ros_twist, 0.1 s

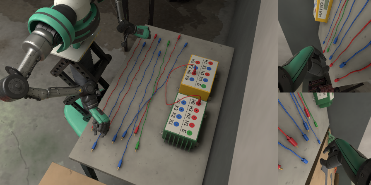R 311 -427 105, 1 -65 -76, 100 -3 3, 10, tips 15 29 124, 15 65 125, 6 43 74, -10 40 66, -22 39 59. L 285 313 93, -1 65 -76, -100 -6 -4, 9, tips 15 -30 124, 15 -65 126, 6 -43 74, -10 -40 66, -22 -39 59. Base. Camera 666 -858 1209, -19 54 -82, 94 35 1

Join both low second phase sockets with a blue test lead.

right_twist: {linear: {x: -0.076, y: -0.063, z: -0.175}, angular: {x: -0.50, y: 0.10, z: 0.15}}
right_gripper: {position: 0.011}
right_thumb: {thumb_x: 0.000, thumb_y: 0.000, thumb_z: 0.000}
right_index: {index_x: 0.000, index_y: 0.000, index_z: 0.000}
right_middle: {middle_x: 0.000, middle_y: 0.000, middle_z: 0.000}
right_ring: {ring_x: 0.000, ring_y: 0.000, ring_z: 0.000}
right_little: {little_x: 0.000, little_y: 0.000, little_z: 0.000}
left_twist: {linear: {x: -0.049, y: 0.026, z: -0.149}, angular: {x: 0.47, y: 0.13, z: -0.12}}
left_gripper: {position: 0.009}
left_thumb: {thumb_x: 0.000, thumb_y: 0.000, thumb_z: 0.000}
left_index: {index_x: 0.000, index_y: 0.000, index_z: 0.000}
left_middle: {middle_x: 0.000, middle_y: 0.000, middle_z: 0.000}
left_ring: {ring_x: 0.000, ring_y: 0.000, ring_z: 0.000}
left_little: {little_x: 0.000, little_y: 0.000, little_z: 0.000}
cmd_vel: {linear: {x: 0.000, y: 0.000}, angular: {z: 0.00}}
